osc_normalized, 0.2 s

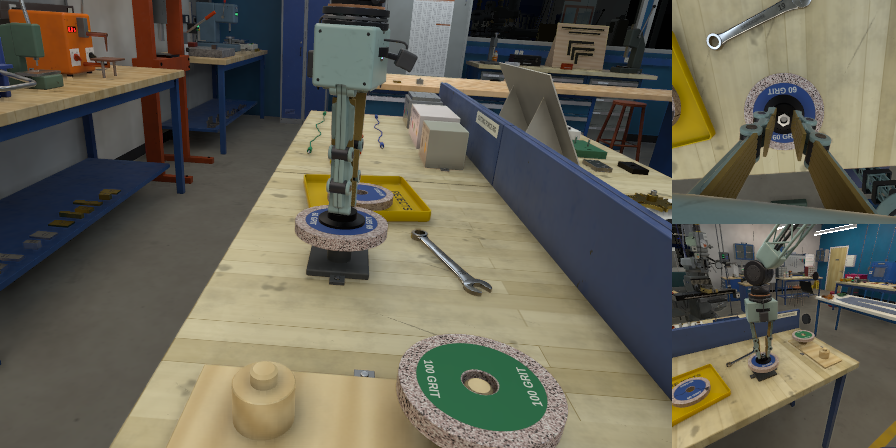R 548 -640 120, 0 0 -100, -98 22 0, 27. Base. Camera -151 -644 358, 92 2 -38, 4 -100 6

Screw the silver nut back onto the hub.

[0.000, 0.000, 0.000, 0.000, 0.000, 0.015, 0.69, 0.000, 0.000, 0.000]
